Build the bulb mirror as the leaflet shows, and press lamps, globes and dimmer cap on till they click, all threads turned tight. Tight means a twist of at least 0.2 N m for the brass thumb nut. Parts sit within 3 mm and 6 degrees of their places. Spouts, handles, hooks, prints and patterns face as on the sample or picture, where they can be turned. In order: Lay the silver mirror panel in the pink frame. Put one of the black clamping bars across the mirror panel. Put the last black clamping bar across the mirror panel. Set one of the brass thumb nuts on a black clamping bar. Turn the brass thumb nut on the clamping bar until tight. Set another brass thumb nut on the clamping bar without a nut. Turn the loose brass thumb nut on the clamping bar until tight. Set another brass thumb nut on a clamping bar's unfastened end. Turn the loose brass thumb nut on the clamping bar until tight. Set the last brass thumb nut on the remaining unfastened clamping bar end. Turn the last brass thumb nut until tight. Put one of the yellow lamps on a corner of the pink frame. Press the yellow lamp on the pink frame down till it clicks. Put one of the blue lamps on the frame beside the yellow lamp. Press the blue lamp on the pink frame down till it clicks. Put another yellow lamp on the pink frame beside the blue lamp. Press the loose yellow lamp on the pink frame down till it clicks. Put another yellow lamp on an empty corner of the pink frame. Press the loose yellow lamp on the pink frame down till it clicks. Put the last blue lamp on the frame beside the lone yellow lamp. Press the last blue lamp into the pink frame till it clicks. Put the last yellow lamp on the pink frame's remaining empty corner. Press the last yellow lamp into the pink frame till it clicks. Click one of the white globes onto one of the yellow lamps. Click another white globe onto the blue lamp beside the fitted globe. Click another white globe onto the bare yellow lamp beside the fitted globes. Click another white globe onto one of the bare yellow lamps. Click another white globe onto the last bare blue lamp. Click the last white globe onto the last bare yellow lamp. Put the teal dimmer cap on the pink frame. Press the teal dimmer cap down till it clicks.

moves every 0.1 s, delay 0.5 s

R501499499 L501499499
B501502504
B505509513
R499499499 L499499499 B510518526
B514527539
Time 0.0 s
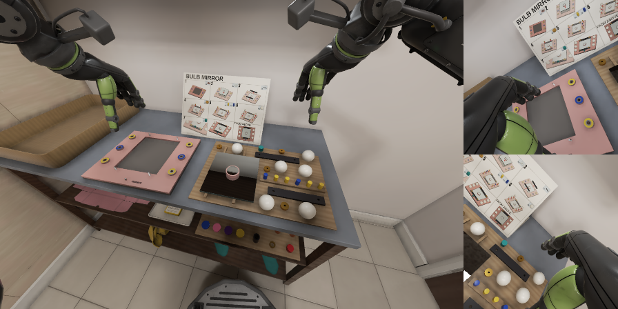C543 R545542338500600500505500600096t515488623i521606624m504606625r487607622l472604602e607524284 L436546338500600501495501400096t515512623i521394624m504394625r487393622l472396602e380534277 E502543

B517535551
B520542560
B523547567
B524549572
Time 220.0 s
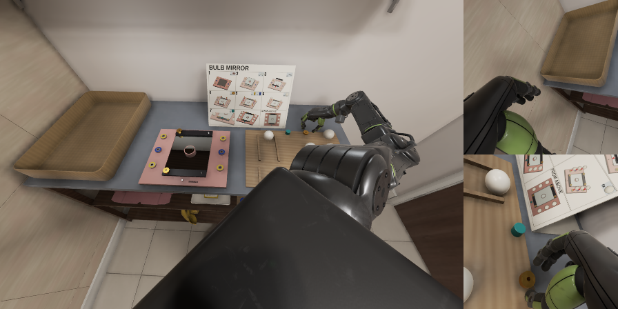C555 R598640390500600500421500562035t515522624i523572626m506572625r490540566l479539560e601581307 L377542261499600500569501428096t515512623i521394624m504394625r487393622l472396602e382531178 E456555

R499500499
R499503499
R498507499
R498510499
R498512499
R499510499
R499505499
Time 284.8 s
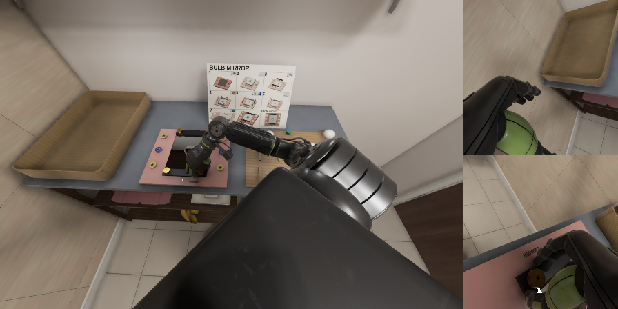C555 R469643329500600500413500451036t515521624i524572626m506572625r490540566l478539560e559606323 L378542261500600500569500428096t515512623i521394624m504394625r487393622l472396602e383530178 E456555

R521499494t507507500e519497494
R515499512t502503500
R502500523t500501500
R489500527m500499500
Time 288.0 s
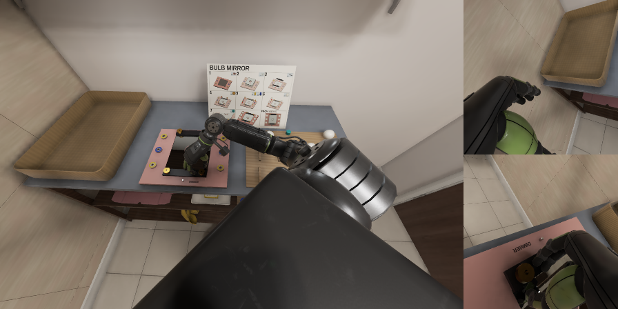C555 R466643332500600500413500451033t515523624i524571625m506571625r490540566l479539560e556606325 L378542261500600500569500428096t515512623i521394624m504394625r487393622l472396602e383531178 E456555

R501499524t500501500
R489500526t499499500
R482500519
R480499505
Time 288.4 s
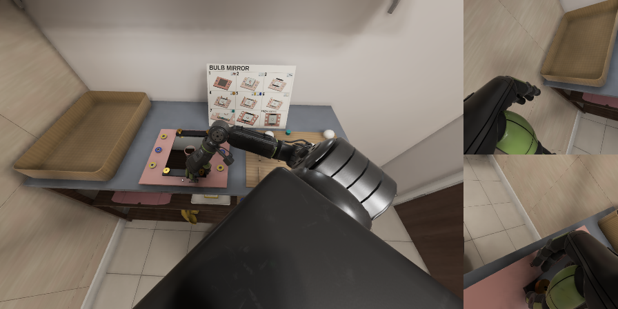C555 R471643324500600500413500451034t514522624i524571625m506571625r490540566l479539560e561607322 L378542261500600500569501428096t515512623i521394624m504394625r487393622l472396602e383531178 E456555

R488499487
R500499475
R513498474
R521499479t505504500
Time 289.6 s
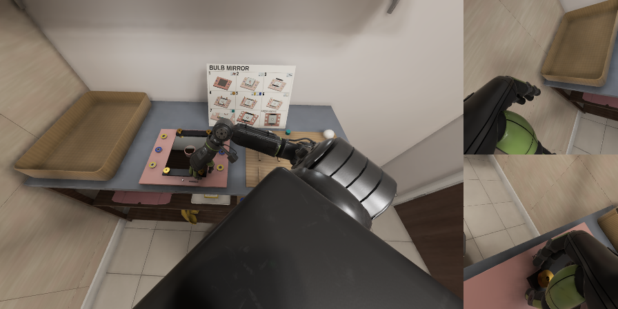C555 R473643327500600500413500451034t516524625i524571625m507574626r490540566l479539560e563606323 L378542261500600500569501428096t515512623i521394624m504394625r487393622l472396602e382531178 E456555

R512498474t500499500
R521499479
R520499495t507508499
R514499513t502503499
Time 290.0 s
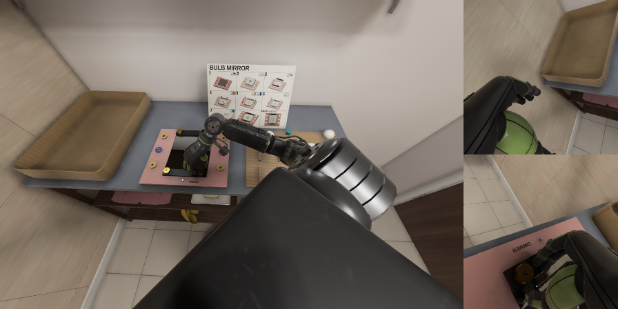C555 R466643332500600500413500451032t515524625i524571625m506571625r490540566l479539560e556606325 L378542261500600500569500428096t515512623i521394624m504394625r487393622l472396602e383531178 E456555

R501500523t500501500
R489500526
R482500518
R481499504
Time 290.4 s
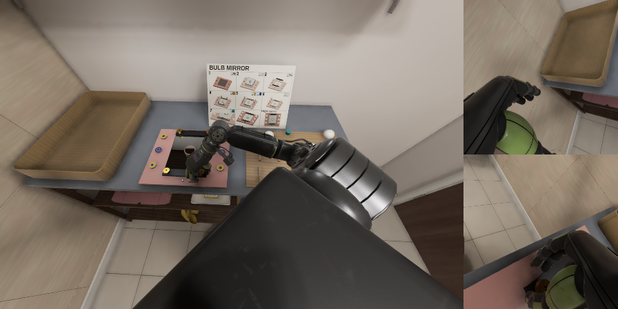C555 R471643324500600500413500451035t515521625i524571625m506571625r490540566l479539560e561607322 L378542261500600500569501428096t515512623i521394624m504394625r487393622l472396602e383531178 E456555

R489498487
R500498476
R512499475
R521500479e520501491
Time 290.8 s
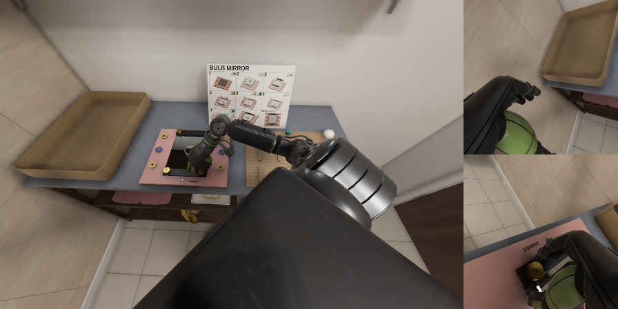C555 R470643333500600500413500451035t515523624i524574626m507571625r490540566l479539560e560605325 L378542261500600500569500428096t515512623i521394624m504394625r487393622l472396602e383531178 E456555

R520499494t507507499
R514499512t502503500
R501499523
R490500525t499498500i500502500m500501500
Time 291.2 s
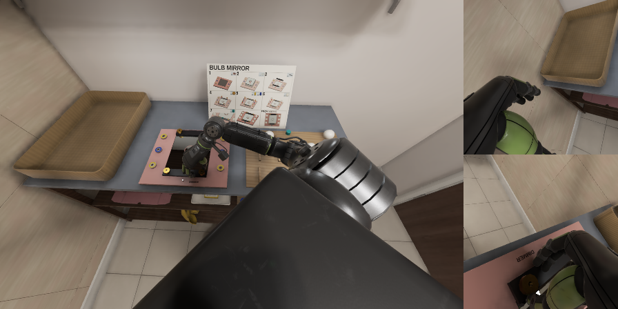C555 R467643327500600501413501451038t509517625i524571625m506571625r490540566l479539560e556607324 L378542261500600500569500428096t515512623i521394624m504394625r487393622l472396602e383530178 E456555

R490500510m499497499
R494499492
R498498488
hold
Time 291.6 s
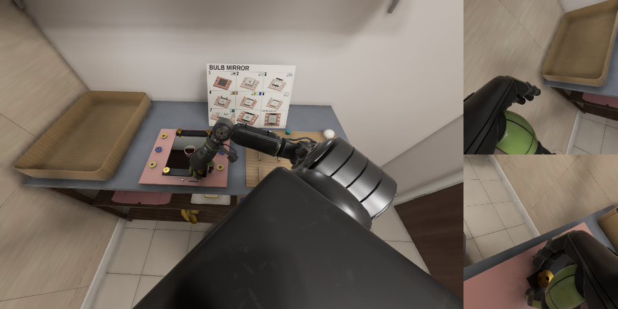C555 R473642327500600500413500451034t516523624i524571625m507574626r490540566l479539560e563605323 L378542261500600500569501428096t515512623i521394624m504394625r487393622l472396602e382530178 E456555

R501499498
hold
hold
hold
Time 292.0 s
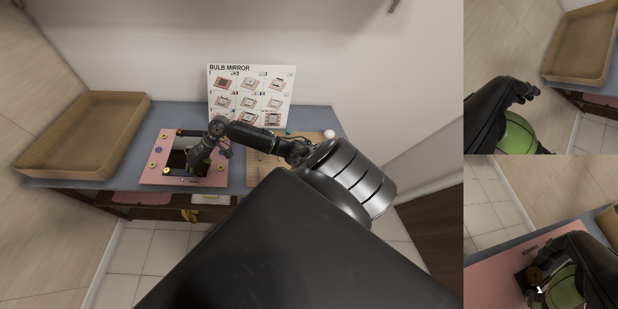C555 R469642329500600500413500451036t515522624i524573626m506572625r490540566l479539560e560606324 L378542261500600500569500428096t515512623i521394624m504394625r487393622l472396602e383530178 E456555

R501499500499499501500t500505500i500495500m500495500
R502500501499500502500
Ri500495500m500495500
Rt500504500i500494500m500495500
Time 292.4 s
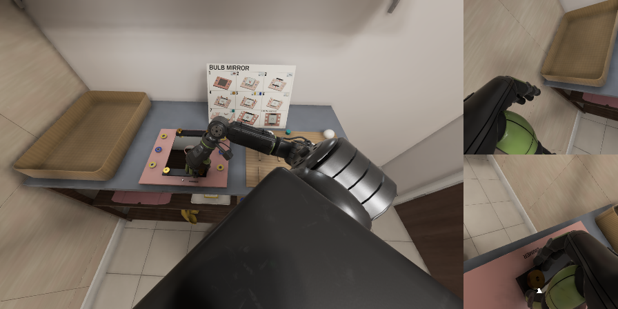C555 R469642329500600500413500451036t515521624i524573625m506572625r490540566l479539560e559606324 L378542261500600500569501428096t515512623i521394624m504394625r487393622l472396602e383530178 E456555

R501499500500502500500t500504500i500495500m500495500
R501499500500506500500t500504500i500494500m500495500
R501499500500511500500t500499500i500499500m500495500
R501499499500514500500t501506499i499496499m500497499
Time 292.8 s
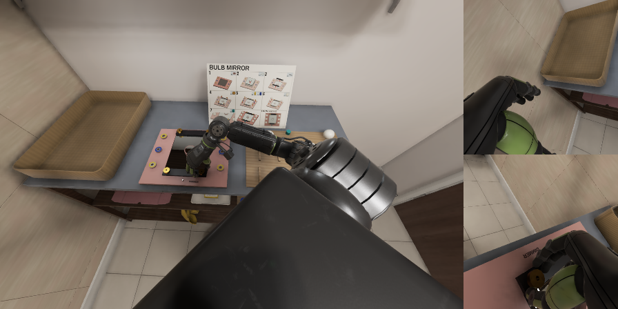C555 R469642329499600499413498451028t515525624i524568626m506568625r490540566l479539560e560606324 L378542261500600500569500428096t515512623i521394624m504394625r487393622l472396602e383530178 E456555

R502499499500517500500t502518495i498491497m500493496r500501498l500500498
R502499499500518500500t503527490i498487495m499489494r500500497
R501499499500518500500t504528489i498486495m499487494l501500497
R501499499500518501500i498485495r500500497
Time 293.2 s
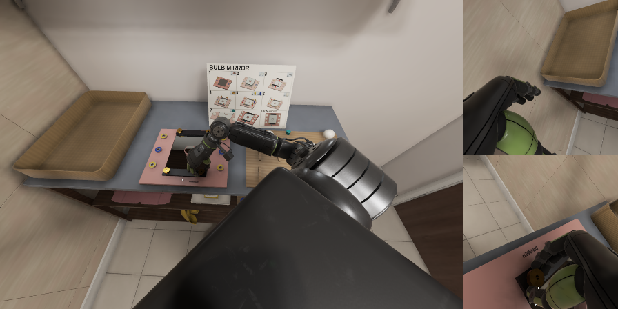C555 R469642329499600499410498457022t515527625i524564626m506564626r490540566l479539560e561606323 L378542261500600500569500428096t515512623i521394624m504394625r487393622l472396602e383530178 E456555

R501499499500518501500t506525491i497485495r500500497l501501497
R500499498500518500500r500500497
R500499498500516499500r500500497l500500498
R500499498500513500500t506526490m500489495r500500497l500500498e496510485
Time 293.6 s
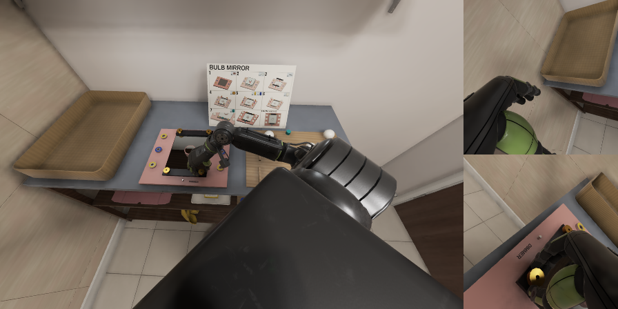C555 R470642329499600500402499481018t513530624i524564625m506563625r490540564l479539558e564608319 L378542261500600500569500428096t515512623i521394624m504394625r487393622l472396602e383530178 E456555

R500499498500508500500
hold
Rt506526490r500501498l500501498
hold
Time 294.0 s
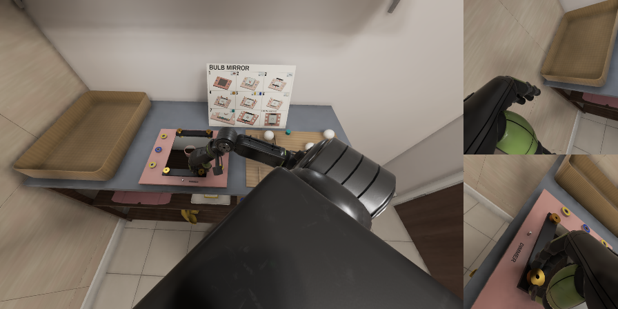C555 R469642329498600500400498509018t513530624i524563625m505562625r490540560l479540555e566611314 L378542261500600500569500428096t515512623i521394624m504394625r487393622l472396602e383530178 E456555

R500499498500498500500t505520493i498488496m500492496r500501499l500500499
R500499498500492499500t502507498i499496499m500497499r500500501l500500501
R500499498500485498500t500499500i500501500m500501500r500499501
R500499499500481499500t499497500i500503500m500503500r500499501l500500501
R500499499500481500500t499496500i500505500m500505500
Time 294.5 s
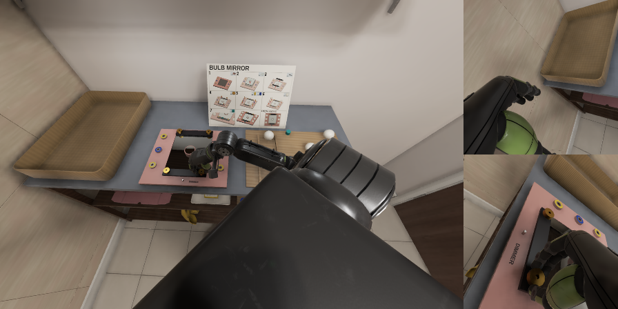C555 R469643329498600500402498519018t514530624i524564626m505561625r491540557l479540552e565614309 L378542261500600500569500428096t515512623i521394624m504394625r487393622l472396602e383530178 E456555

R501499499500481500500t500494500i500508500m501509500r500500503l501499502
R501498500500482500500t501495500i500505500r500500504l501498503
R501499501500489500500t501497500m501504500r500499504l500499505
Rr499501504l500500504
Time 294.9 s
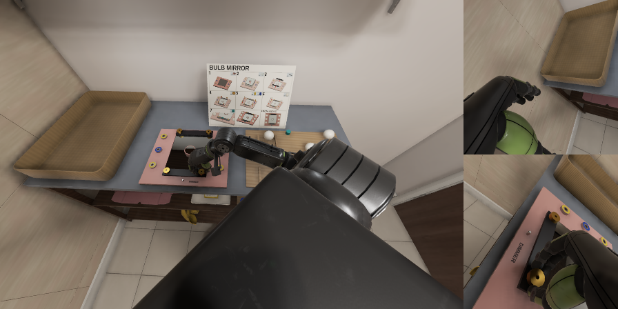C555 R469643329500600500400500504021t514528624i524565626m505563625r491540558l478540553e565612313 L378542261500600500569500428096t515512623i521394624m504394625r487393622l472396602e383530178 E456555

Rt501500500r499501504
Rl500500502
R500498501i500499499m500501500r500500502
R495499510500499500500t501506499i499496499m500498499r500500501
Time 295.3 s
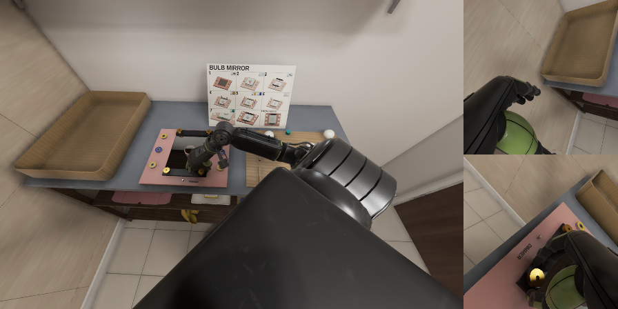C555 R469642329500600500403500478035t514522624i524572626m506571625r491540561l479539555e564608320 L378542261500600500569501428096t515512623i521394624m504394625r487393622l472396602e383530178 E456555

R490499516500497500500t500500501i500499500m500501500
R490499500500497500500t501509498i499496499m500496499r500500499l501501499
R495499480500497500500t500498501i500501501m500500501r500500501l501500500
R507499473500497500500
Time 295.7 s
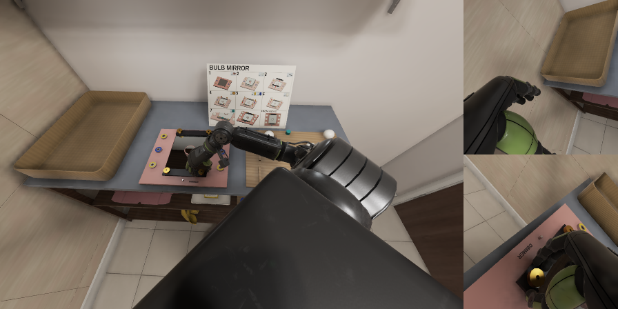C555 R469643329500600500403500477035t515522624i524572626m506571625r490540565l478539559e564607320 L378542261500600500569500428096t515512623i521394624m504394625r487393622l472396602e383530178 E456555

R516499474499496500500r500500501l500500501
R520499489500496501500t509505500i500501500
R517499509500497501500t503503499
R506500523499497500500t500501500
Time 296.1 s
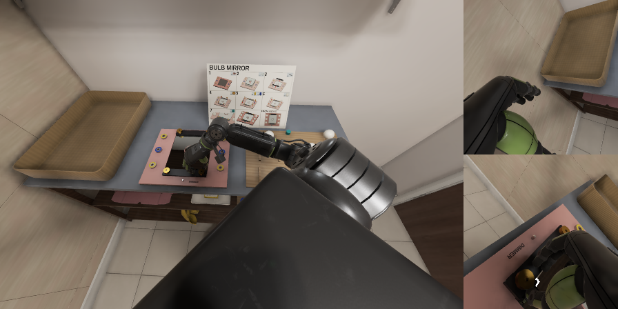C555 R466643331500600500404500473030t513524624i523568625m506570624r490540565l479539559e559607322 L378542261500600500569500428096t515512623i521394624m504394625r487393622l472396602e383530178 E456555

R494500528500497499500t499500500
R485499521501497499500m499494499
R481499508500497500500
R486499489500497500500e484508498
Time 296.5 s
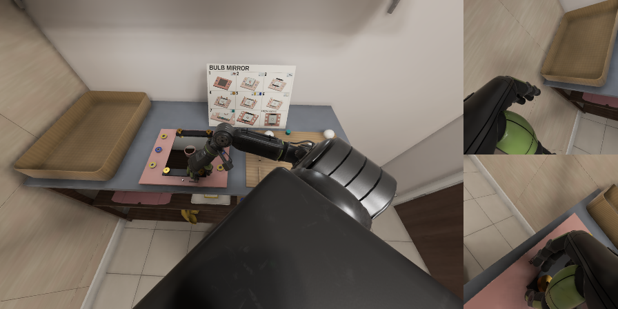C555 R472642325500600501405500468033t516522625i524570626m506571625r490540566l479539560e565606321 L378542261500600500569501428096t515512623i521394624m504394625r487393622l472396602e383530178 E456555

R497499475500497500500
R510499473501497501500m500501500
R519499478500497500500
R520498494500497500500t506507500
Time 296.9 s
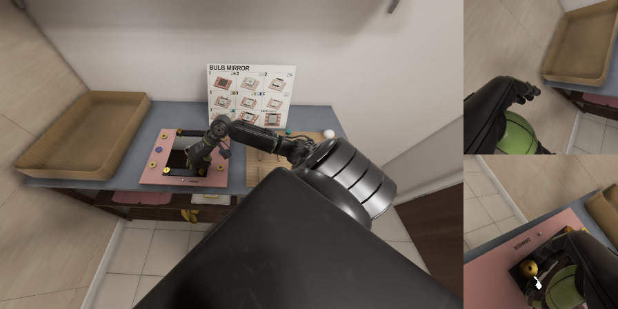C555 R468643334500600500407500463034t516523624i524572626m506571625r490540567l479539560e561605324 L378542261500600500569500428096t515512623i521394624m504394625r487393622l472396602e383530178 E456555

R516499512500497500500t502503500
R503500523499496500500t500501500
R491500526500496500500t499498500i500501500m500500499
R490499510500497500500m500495499
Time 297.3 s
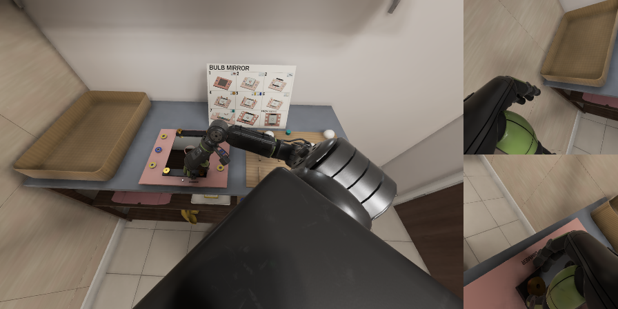C555 R469643325500600500409500458037t513519625i524571626m506571625r490540567l479539560e560607322 L378542261500600500569500428096t515512623i521394624m504394625r487393622l472396602e383530178 E456555

R494498493501498500500i499497499
R498499488
R500499494500499500500m500501500
Rm500501500
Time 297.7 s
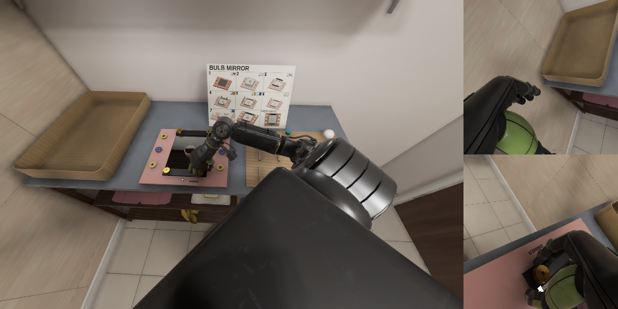C555 R472643330500600499412500453036t516523625i524573626m506575626r490540567l479539560e563604324 L378542261500600500569501428096t515512623i521394624m504394625r487393622l472396602e382531178 E456555

hold
hold
hold
R501499500500500501500t500506500i500496500m500495500
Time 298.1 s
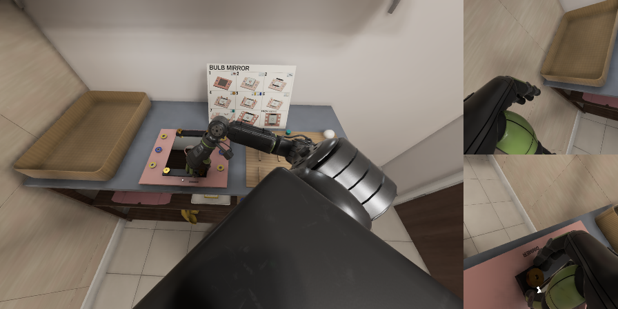C555 R469643329500600500413500451035t515522625i524572625m507572625r490540567l479539560e560605325 L378542261500600500569500428096t515512623i521394624m504394625r487393622l472396602e383530178 E456555

R502499500499500502500
Rt500506500i500496500m500495500
R502500500500501501500t500505500i500496500m500495500
R501500500500503500500t500505500i500496500m500495500
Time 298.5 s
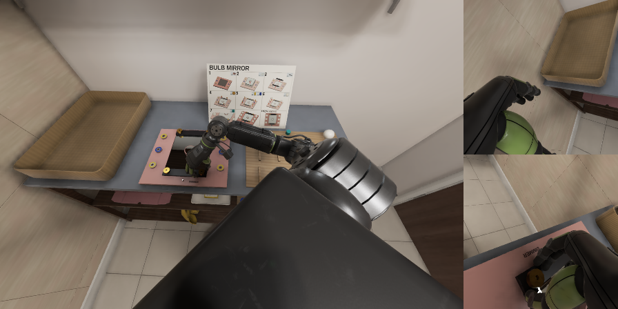C555 R469643329500600500413500450036t515521625i524572625m507573625r490540567l479539560e560605325 L378542261500600500569500428096t515512623i521394624m504394625r487393622l472396602e383530178 E456555

R500499499500506500500t500505500i500496500m500494500
R500499499500510500500t500505499i500498500m500497499
R501500499500514500500t502516495i499494498m499494497r500500497l500500498
R501500499500517501500t504526490i498490496m499490494l501500497
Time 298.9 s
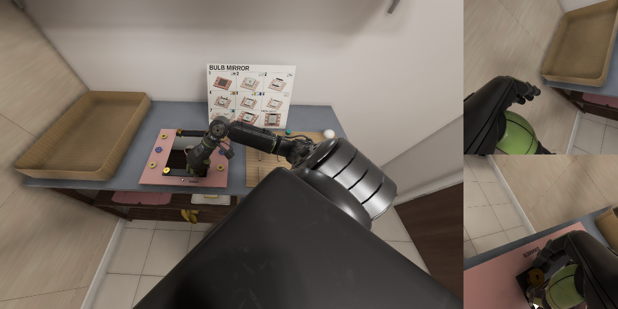C555 R469643329498600499413498450025t515527625i524568625m506567625r490540567l479539560e560605325 L378542261500600500569500428096t515512623i521394624m504394625r487393622l472396602e383531178 E456555

R501499499500518501500t504522492i498491497m499491496r500500497
R501499499500518500500t505523491i498490497m500490496r500500497l501501497
R500499499500519500500t507525490i498488496m500489495r500500497e503510485
R500499498500519500500t508526490i498487496m500488495r500500497l500500498
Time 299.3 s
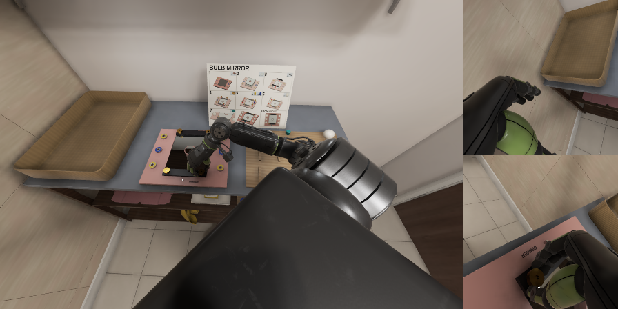C555 R469643329499600499408499461021t514529625i524565625m507564626r490540566l479539560e562605324 L378542261500600500569500428096t515512623i521394624m504394625r487393622l472396602e383531178 E456555

R500498498500518500500t509525490r500500497l500500498
R500499498500516500500t511525490l500500498
R500499498500514500500r500501497l500501498
R500498498500508500500
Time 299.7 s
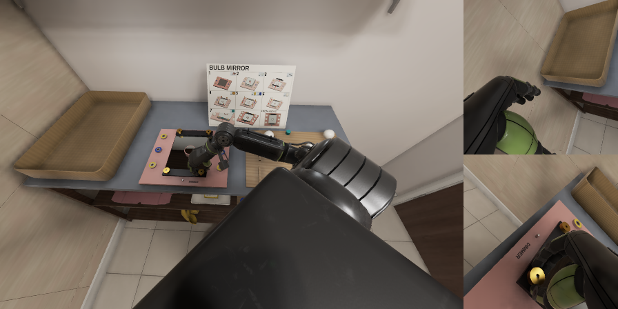C555 R470643329498600500401498487017t511532624i524565625m506563625r490540562l479540556e566607319 L378542261500600500569500428096t515512623i521394624m504394625r487393622l472396602e382530178 E456555

Rt512526490l500501498
Rt512526490r500501499
hold
R500499498500501500500
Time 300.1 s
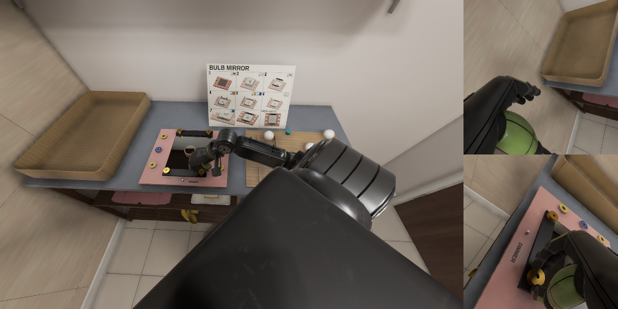C555 R470643329498600500401498513017t510532623i524564625m506563624r490540559l479540553e566611313 L378542261500600500569500428096t515512623i521394624m504394625r487393622l472396602e382530178 E456555

R500499498500506500500t513526489r499501499l500501499
R500499497500510500500
R500499497500512500500
R499499497500513500500t514526489i497486495r500501499
